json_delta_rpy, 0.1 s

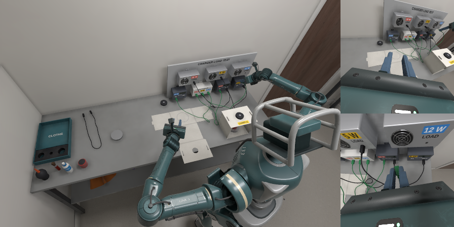R 531 -490 215, 63 -9 -77, -13 -99 1, 11. L 476 148 273, 64 -67 -38, -72 -70 1, 27. Base. Camera 10 563 1139, 48 -38 -79, -58 -81 3

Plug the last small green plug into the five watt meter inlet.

{"right": {"position": {"x": 2.8, "y": -9.3, "z": -18.5}, "rotation": {"roll": 0.0, "pitch": 0.0, "yaw": -1.7}, "grip": 0.00}}
